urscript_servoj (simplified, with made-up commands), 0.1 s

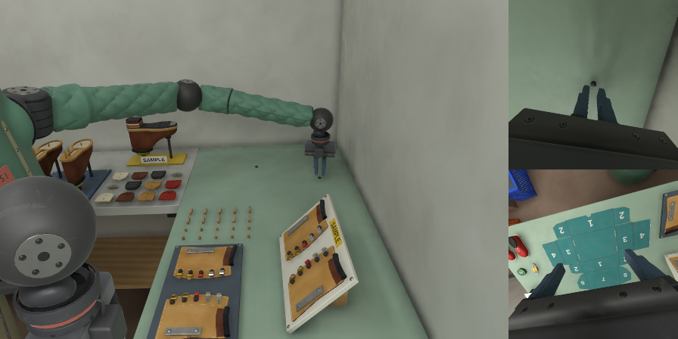R joints 6 105 0 122 106 -87 31, 548 -540 323, 0 0 -100, 0 100 0, 110. L joints 80 49 -91 60 88 -79 -94, 942 571 32, 0 0 -100, 97 -26 0, 15. Torso joints 636. Base. Camera 734 -809 707, -3 90 -43, 100 1 -4
right: servoj([0.1112, 1.8266, 0.0013, 2.1310, 1.8446, -1.5271, 0.5409])
right: rq_move(0)
left: servoj([1.3969, 0.8617, -1.5842, 1.0493, 1.5443, -1.3770, -1.6382])
left: rq_move(219)
set_torso([0.636])
set_base([0.000, 0.000, 0.0000])

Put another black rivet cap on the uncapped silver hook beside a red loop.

left: servoj([1.3843, 0.8570, -1.5821, 1.0386, 1.5421, -1.3669, -1.6441])
set_base([0.000, 0.000, 0.0002])
